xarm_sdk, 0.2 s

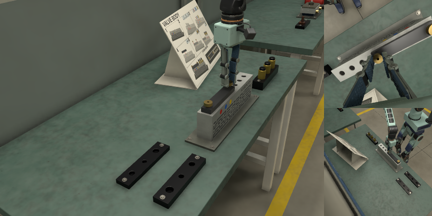R 495 273 984, -1 0 -100, 2 100 0, 24. Base. Camera -36 1015 1410, 66 -56 -51, -67 -74 -5
arm.set_servo_cartesian([494.8, 273.4, 983.8, 180.0, -0.5, 179.1])
arm.set_gripper_position(147)
base.move(0.0, 0.0, 0.0)

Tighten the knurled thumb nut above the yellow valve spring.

arm.set_servo_cartesian([496.6, 272.7, 984.8, 180.1, 0.0, 152.6])
arm.set_gripper_position(87)
base.move(0.1, 0.1, 0.0)
